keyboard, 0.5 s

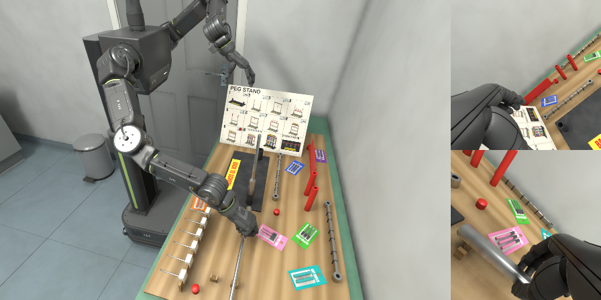R 86 645 422, 2 100 -3, 97 -3 -23, 15, tips 13 26 105, 20 53 105, 5 54 105, -8 35 48, -18 34 43. L 63 320 855, 0 100 0, -98 0 21, 81, tips 13 10 103, 18 -89 104, 3 -90 105, -11 -90 102, -24 -88 86. Base. Camera 706, 2 60 80, 100 -4 0

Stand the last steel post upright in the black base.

R> a32 r42 w57 k15 q10 l8 x14 little 0 1 0
